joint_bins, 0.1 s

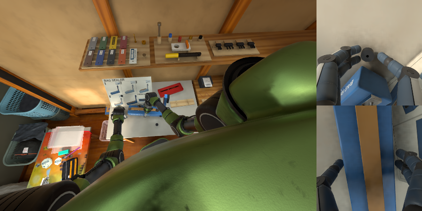R joints -9 4 72 31 -91 29, 474 -83 44, 30 18 -94, 84 -52 17, 102, tips 0 -60 145, 12 59 147, -12 59 147. L joints -16 6 66 -20 -36 -150, 531 114 26, 0 0 -100, 100 3 0, 32, tips 0 25 146, 12 -24 146, -12 -24 146. Torso joints 815. Base. Head -27 66. Camera 87 -27 997, 36 -19 -91, -46 -89 0

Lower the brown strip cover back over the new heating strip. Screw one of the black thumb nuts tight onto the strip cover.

128 128 128 128 128 128 207 128 128 128 128 128 128 128 128 128 128 128 128 128 128 128 64 128 128 128 128 128 128 128 128 128 128 128 128 128 128 128
